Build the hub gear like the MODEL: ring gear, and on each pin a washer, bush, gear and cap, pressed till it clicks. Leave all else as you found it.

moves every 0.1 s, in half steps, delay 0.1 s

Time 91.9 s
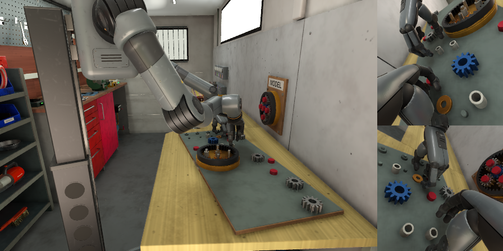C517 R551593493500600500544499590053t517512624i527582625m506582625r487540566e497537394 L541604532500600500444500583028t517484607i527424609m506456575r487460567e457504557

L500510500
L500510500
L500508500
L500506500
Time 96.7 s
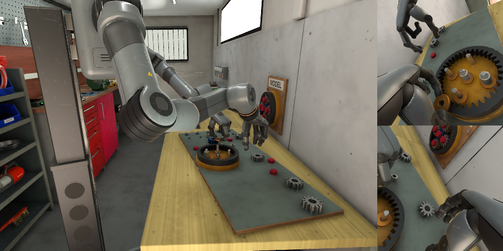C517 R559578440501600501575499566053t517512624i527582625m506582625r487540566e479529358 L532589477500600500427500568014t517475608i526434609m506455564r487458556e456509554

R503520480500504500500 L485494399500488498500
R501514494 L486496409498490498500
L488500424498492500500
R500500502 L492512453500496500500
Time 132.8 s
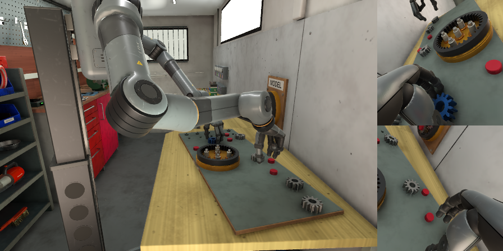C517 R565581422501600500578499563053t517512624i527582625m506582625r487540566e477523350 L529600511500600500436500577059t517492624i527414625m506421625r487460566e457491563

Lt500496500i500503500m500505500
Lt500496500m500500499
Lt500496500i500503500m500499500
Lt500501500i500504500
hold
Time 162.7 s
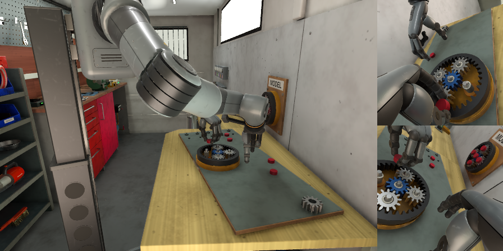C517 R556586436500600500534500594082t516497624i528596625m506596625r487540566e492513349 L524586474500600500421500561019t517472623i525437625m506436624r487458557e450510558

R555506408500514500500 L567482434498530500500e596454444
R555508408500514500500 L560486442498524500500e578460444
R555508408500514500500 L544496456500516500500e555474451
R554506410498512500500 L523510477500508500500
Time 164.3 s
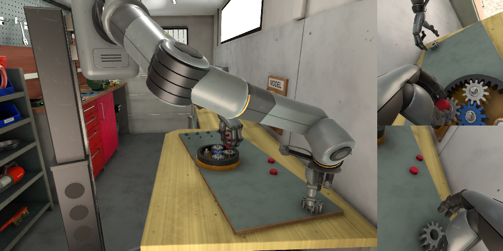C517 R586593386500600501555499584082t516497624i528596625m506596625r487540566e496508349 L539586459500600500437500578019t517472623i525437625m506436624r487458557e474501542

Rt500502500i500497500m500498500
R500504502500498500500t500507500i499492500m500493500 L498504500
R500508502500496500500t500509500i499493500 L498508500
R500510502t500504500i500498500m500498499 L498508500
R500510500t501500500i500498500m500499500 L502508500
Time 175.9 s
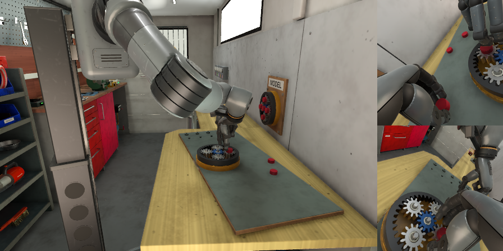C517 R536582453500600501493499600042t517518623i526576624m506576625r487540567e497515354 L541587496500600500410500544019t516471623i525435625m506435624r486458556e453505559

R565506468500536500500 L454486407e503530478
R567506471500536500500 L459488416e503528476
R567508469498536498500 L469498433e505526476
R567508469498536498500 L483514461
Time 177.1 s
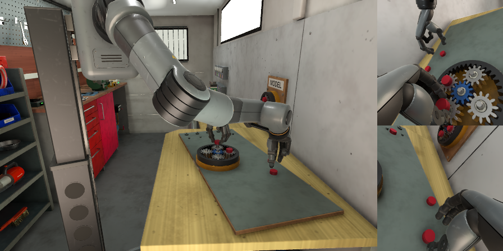C517 R577592434499600500559500581043t517517623i526577624m506576625r487540567e497521360 L529586471500600500410500544019t516471623i525435625m506435624r486458556e454515551

hold
hold
R500500500
hold
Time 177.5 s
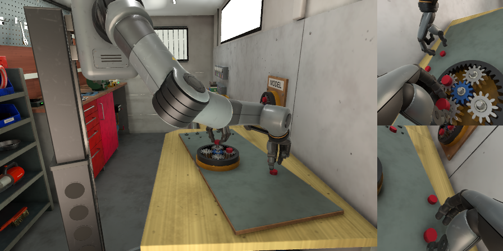C517 R577593434500600500559500581043t517517623i526577624m506576625r487540567e497521360 L529586471500600500410500544019t516471623i525435625m506435624r486458556e454515551

hold
R500500500 Lt503486496
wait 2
R500502500 L498502500
R500506500t500505500i500498500m500498500r500500499 L498506500
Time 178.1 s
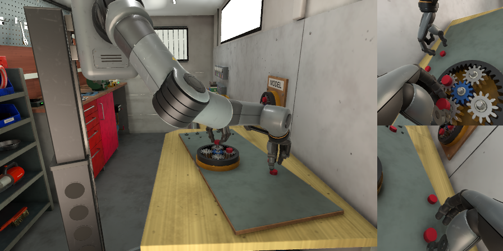C517 R577593434500600500559500581043t517517623i526577624m506576625r487540567e497521360 L529586471500600500410500544019t517471623i525435625m506436624r486458556e454515552

R500510500t500502500i500499500r500499500 L500508502
R500512502t500503500i500499500r500499500 L502508500
R500512502t500508499i500496500m500496499r500500498 L502508500
R500510500t500501500i500500501m500499500r500501500 L500508500
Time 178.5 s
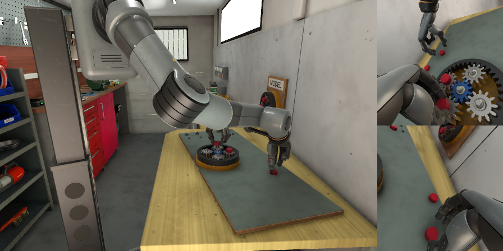C517 R577595434500600500559500581039t517520623i526576624m506574624r487540567e497522361 L529588471500600500410500544019t517471623i525435625m506436624r486458556e454516551

R500510500t500505499i500497500m500497499r500501499 L500508500
R500510500t500496501i500499500m500501501r500500501 L500510500t500486496i499509497
R498512500i500499500
R498512500 L500504500
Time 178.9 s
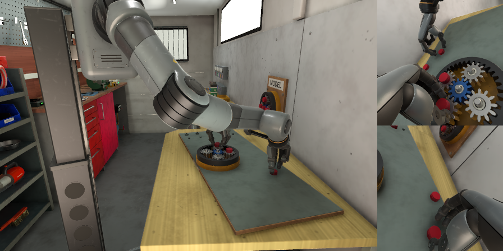C517 R578597434500600501559500581032t517524623i526573625m506572624r487541566e497523362 L529590471500600500410500544019t517471623i525435625m506436624r486458556e454517550

R500510500
R500508500
R500508500
hold
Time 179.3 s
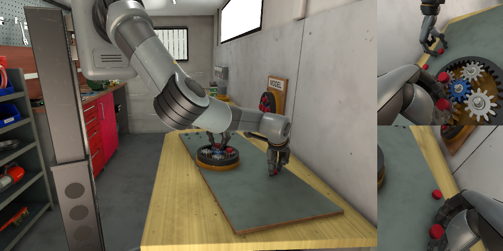C517 R578600434500600500559500581037t517520624i526573625m506573625r487540566e497524363 L529590471500600500410500544019t516471623i525436624m506436624r486458556e454517550

hold
Rt500504500i500497500m500497500 L500498500t502488497i500506498m500506498
Rt500507500i499494500m500494500 Lt501495499i500502499m500502499
Lt500501500i500499500m500499500
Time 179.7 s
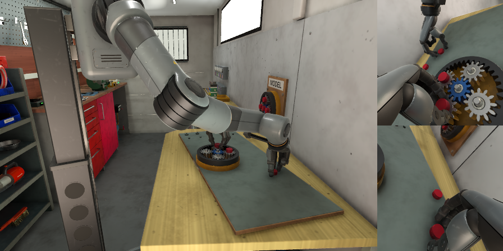C517 R578600434500600501559500581036t517520624i526572625m506572625r487540566e497524363 L529590471500600500410500544020t516471623i525436624m506435624r486458556e453517550

Rt500508499i499494499m500494499 L500498500t500501500i500499500m500499500
R500504500t500508499i499494500m500494500 L500494500t500502500i500499500m500499500
Rt500508499i499495500m500495500 L500490502t500502500i500498500m500498500
Ri500495500m500495500 L500484502
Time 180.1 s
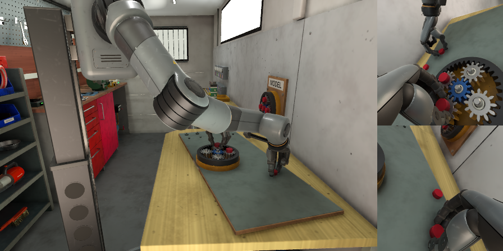C517 R577600434500600500559500581024t517524624i525564625m506564625r487540566e497524363 L529589471500600500410500544024t516473624i525434624m506433625r486458556e454517550

Rt500502500i500498500m500499500 L498480502r500500501
Rt501508498i500496499m500497499 L489486507t500501500r500501503
Rt501515496i500494498m500495497r500500497 L481494509r500501505
Rt502519494i499492497m500493496 L480502511t501501500r500501505
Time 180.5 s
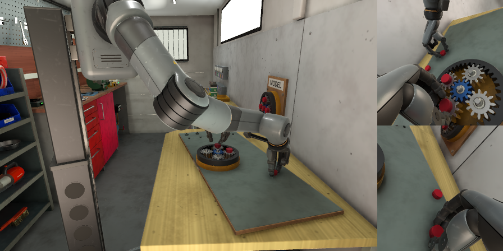C517 R578600434500600500559500581021t517525624i525563625m506562625r487540566e497524363 L527586472500600500410500544026t516475624i525432624m506432625r487458558e453515552

Rt501517495m500493497r500500497 L485506508i500499500r500501506
Rt501517495i499491497m500492497r500500497 L491514505r500501505
Rr500500497 L496518501r500501504
Rr500500497 L500522500
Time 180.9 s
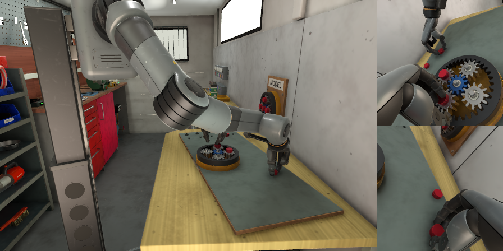C517 R578600434500600501559499581019t516527623i525563625m506562624r487540562e497524363 L525587474500600500410500544027t517475624i525432624m506432624r487460565e450516554

L498530500
Rt502516496r500501497 L498536502m500497501
L495540503i500496502m500495502e501508492
L495540505i500494503m500494503
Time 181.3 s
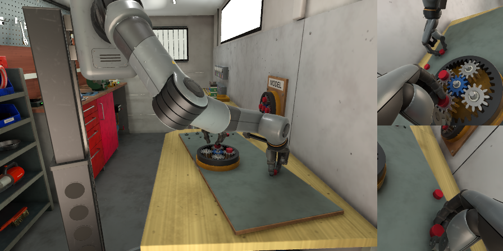C517 R577600434500600501559499581019t516527623i525563625m506562624r487541559e497524363 L525588473503600499410503544023t517475624i525436622m506436622r487460566e449517553

Rr500501499 Li501493503m500492504
R506504501500500500500 L493528505i501491503m500491504
L493514505i501490503m500490504
L495502505i501490503m500491504
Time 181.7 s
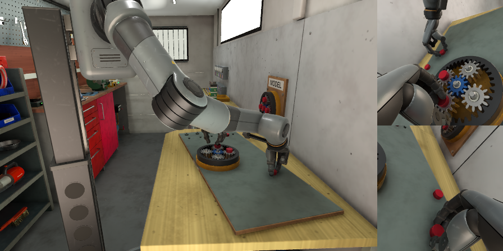C517 R577600434501600501559499581019t516527624i525563625m506562624r487542557e497524363 L525588473503600499410503544025t517475624i525435624m506434623r487460566e449517553

L498492502m500492503
L502492500i501493502
R502502498t502518496m500493498r500501499 Li500501500m500499500
Li500505499m500504499
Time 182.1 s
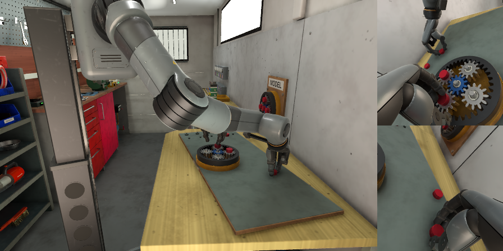C517 R577600434500600500559500581019t517527624i525563624m506561624r487542557e497524363 L524586474500600500410500544034t517475624i526425627m506425627r487460566e450515554

Lm500506498
R500500500 L500498500t500502500i500501498m500502498
R500488500 L502486500t500508500i501494499m500494499
R498470502 L505474509500498500500
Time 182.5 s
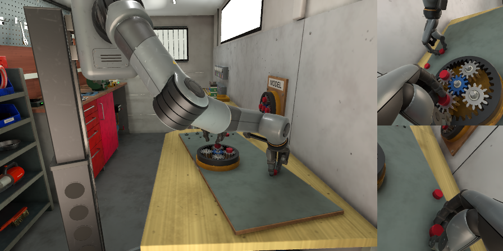C517 R577600434500600500559500581019t517527624i525563625m506562625r486543556e496524363 L525586474500600500410500544030t517476624i526430625m506430624r487460566e450515554

R481448508 L514476534500490500500
R458440514 L524486562500480500500t500502500i500498500
R428452523500502500500 L528500576500472500500e481492518
R407470530500506500500 L529510581500466500500e480500511
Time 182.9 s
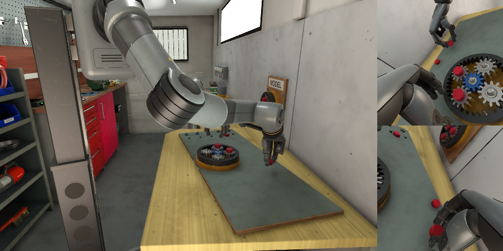C517 R571589436501600500559499581019t517527624i525563625m506562625r486543556e494521358 L529582483500600500406500534043t517483624i526424625m506423625r487460566e449512558

R396482534500506500500 L528514574500464500500e481508504
R396484534500506500500 L529512569500462498500e484510500
R396484534500506500500 L528512564500462498500
R398486535500506502500 L526512564500464500500
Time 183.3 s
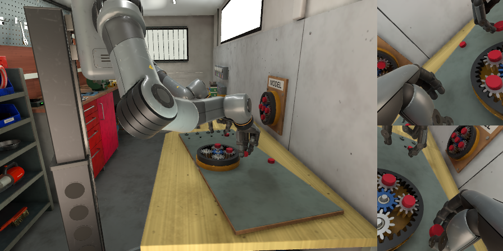C517 R549585443501600500563499578019t517527624i525563625m506562625r486543556e481525354 L535584498500600500400500508044t517483624i526424625m506423625r487460566e445513559

R407488532500504502500 L526510564500464500500
R420494527500504500500 L526510564502462500500
R447506517 L527512566502462500500
R475520509 L527512566500464500500
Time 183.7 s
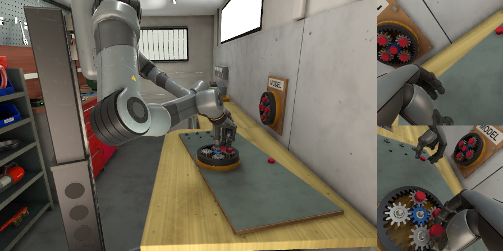C517 R530582449501600501566499575019t517527624i525563625m506562625r486543556e468529354 L541587512499600500402499480044t517483624i526424625m506423625r487460566e444516558

R492518503 L529512569500464498500
Rt501517495m500493497 L531512573502464498500e513504490
L529514572502466500500e517500490
L527516566500470500500
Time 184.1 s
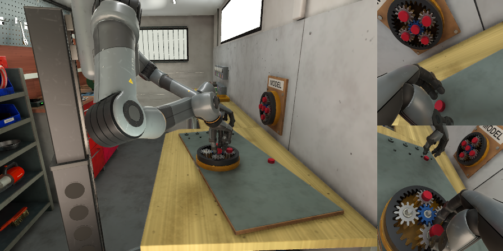C517 R529585450501600500566499575019t517527624i525563625m506562625r486543556e465531355 L547589528500600500411500454044t517483624i526423625m506423625r487460566e445517555

L518522545500482500500
R500500500 L509524519
L501516506502498498500
hold
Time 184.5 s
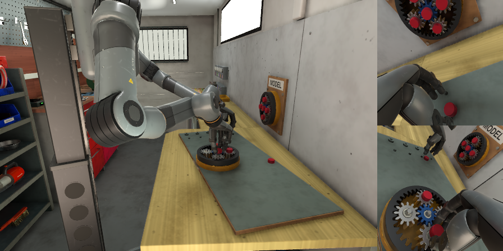C517 R529585450501600500566499575019t517527624i525563625m506562625r486543556e465531355 L550594536500600500417499445044t517483624i526423625m506423625r487460566e448518553

L500500498500500500500
L500500500
L500500500
Lt500497500i500502500m500503500
R498504500 L502504500t500496500i500501500m500502500
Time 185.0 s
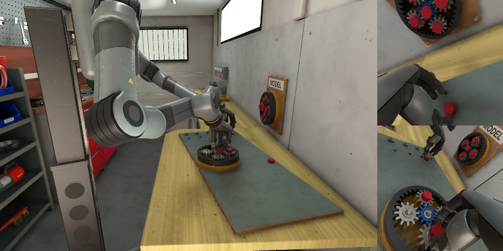C517 R529585450501600500566499575019t517527624i525563625m506562625r486543556e465531355 L550594536500600500417500444044t517483624i526423625m506423625r487460566e448519552

R496506499 L502508500t501491499i500504500m500504499r500499498
R498508500 L502510498t500499500i500501500m500501500r500500501
R500508500 L500512500t500494499i500503499m500504499r500500499
R502510500 L500512500t500503500i500500501m500500501r500500501
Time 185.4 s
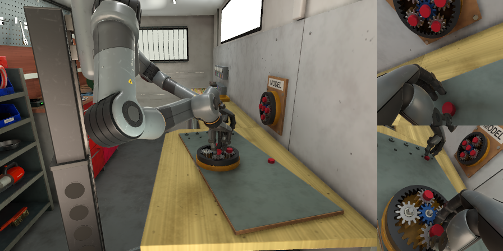C517 R528586450501600500566499575019t517527624i525563625m506562625r486543556e465531355 L551596536500600500417500444034t517477623i526426625m506427624r487460565e449519551

R500510500 L500512500i500500501
R500510500 L500512500
R500508500 L498510500m500499500
R500506500 L498510500i500500499
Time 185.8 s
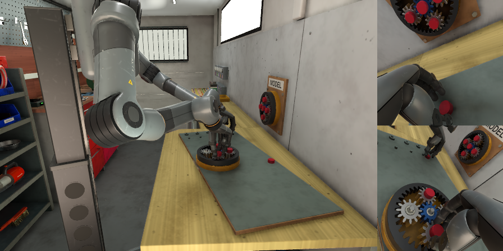C517 R528588450501600500566499575019t517527624i525563625m506562625r486543556e464531356 L551598536500600500417500444037t517479623i526426625m506427625r487460566e449520550

L500512500
L500512500
L500510500
hold
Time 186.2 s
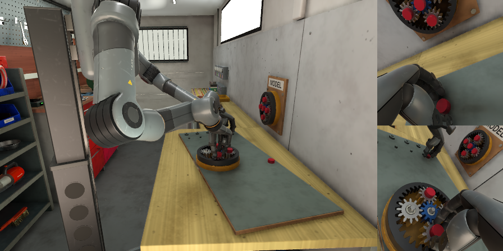C517 R529589450501600501566499575019t517527624i525563625m506562625r486543556e464531356 L551601536500600500417500444037t517480623i526427624m506426625r487460566e449521549

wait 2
R500500500t501509498i500496499m500496498 Lt500496500i500504500m500505500
R500498500t501500500i500499500m500499500
Rt500499500i500501500m500501500 Lm500505500
Rt500499500i500502500m500502500 Lt500497501i500504501m500505500
